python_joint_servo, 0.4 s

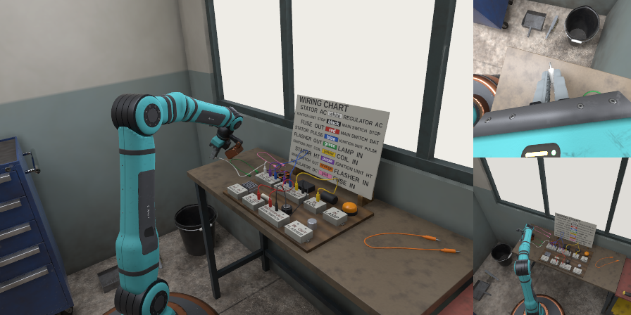R joints 5 10 103 34 70 77, 740 55 53, 6 52 -85, 100 -10 0, 9. Base. Camera -547 -692 658, 83 40 -39, 40 -91 -10
arm.servo_j([0.092, 0.167, 1.805, 0.593, 1.222, 1.352])
arm.gripper.move(0.009)
base.move(0.000, 0.000, 0.000)

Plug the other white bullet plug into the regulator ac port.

arm.servo_j([0.067, 0.102, 1.815, 0.252, 1.270, 1.325])
arm.gripper.move(0.000)
